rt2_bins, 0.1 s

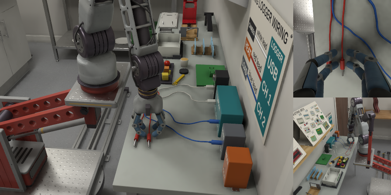R 528 -251 23, 0 5 -100, 99 10 0, 21, tips 19 -19 146, 18 18 146, -18 18 146, -18 -17 146. Base. Camera 624 -989 644, -11 83 -55, 99 12 -2

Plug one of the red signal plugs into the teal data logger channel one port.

0 128 128 125 128 128 128 215 128 124 129 128 134 130 128 134 130 128 121 131 128 128 128
